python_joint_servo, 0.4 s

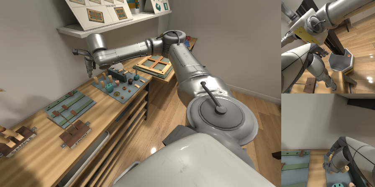R joints 82 59 -76 114 54 -63 99, 706 -106 168, 8 34 -94, 99 -15 3, 14, tips 15 29 134, 17 73 136, 6 47 80, -11 44 71. L joints 15 92 19 131 153 -105 -72, 306 362 218, 0 0 -100, 71 70 0, 104, tips 9 10 133, 25 -112 135, 6 -113 135, -11 -113 131. Torso joints 582. Base. Head -38 46. Camera 118 -49 502, 54 -43 -72, -62 -78 0
right.servo_j([1.432, 1.028, -1.325, 1.992, 0.941, -1.102, 1.726])
right.gripper.move(0.014)
right.move_thumb(0.015, 0.029, 0.134)
right.move_index(0.017, 0.073, 0.136)
right.move_middle(0.006, 0.047, 0.080)
right.move_ring(-0.011, 0.044, 0.071)
left.servo_j([0.259, 1.601, 0.326, 2.288, 2.662, -1.827, -1.257])
left.gripper.move(0.104)
left.move_thumb(0.009, 0.010, 0.133)
left.move_index(0.025, -0.112, 0.135)
left.move_middle(0.006, -0.113, 0.135)
left.move_ring(-0.011, -0.113, 0.131)
torso.move(0.582)
base.move(0.000, 0.000, 0.000)
head.move(-0.669, 0.800)

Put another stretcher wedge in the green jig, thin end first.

right.servo_j([1.562, 0.607, -1.381, 1.712, 0.870, -1.515, 2.265])
right.move_thumb(0.015, 0.030, 0.134)
right.move_index(0.016, 0.073, 0.136)
right.move_ring(-0.011, 0.043, 0.071)
left.servo_j([0.256, 1.601, 0.331, 2.287, 2.665, -1.828, -1.256])
torso.move(0.581)
